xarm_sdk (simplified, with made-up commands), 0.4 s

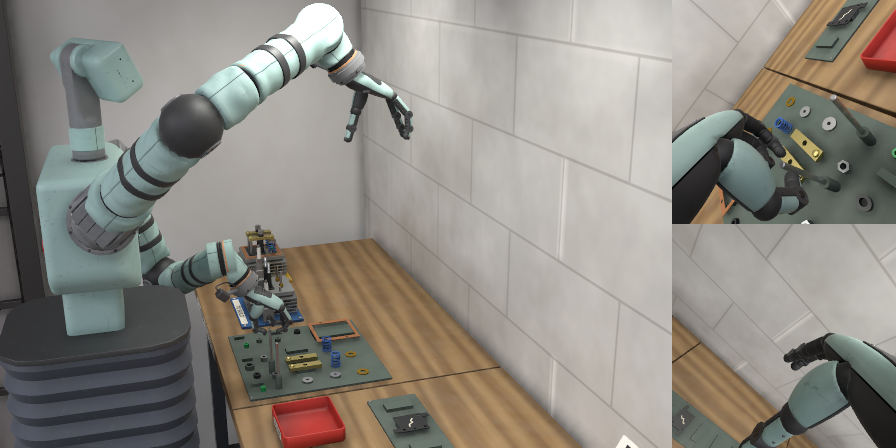R 484 -285 1464, 0 0 -100, 100 0 0, 81, tips 13 -10 103, 18 89 104, 3 90 105. L 329 15 976, 0 0 -100, -99 15 0, 10, tips 14 -24 91, 14 -55 91, 5 -37 63. Base. Camera 85 -1639 1756, 22 93 -30, 97 -24 -3
right.set_servo_cartesian([484.5, -284.8, 1464.1, 180.0, -0.1, 90.0])
right.set_gripper_position(850)
right.move_thumb(12.6, -10.3, 103.3)
right.move_index(17.8, 89.0, 104.3)
right.move_middle(3.4, 89.6, 105.3)
left.set_servo_cartesian([329.1, 14.8, 976.0, 179.7, -0.2, -98.7])
left.set_gripper_position(104)
left.move_thumb(14.5, -23.5, 90.8)
left.move_index(14.4, -55.4, 91.4)
left.move_middle(5.2, -36.6, 62.9)
base.move(0.0, 0.0, 0.0)

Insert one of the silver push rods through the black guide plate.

right.set_servo_cartesian([484.3, -284.3, 1464.2, 179.9, -0.1, 90.0])
left.set_servo_cartesian([328.8, 15.4, 967.5, 179.8, -0.3, -98.7])
left.set_gripper_position(59)
left.move_thumb(14.5, -27.5, 89.8)
left.move_index(14.4, -51.9, 91.4)
left.move_middle(5.2, -36.6, 63.1)
base.move(0.0, 0.1, 0.0)
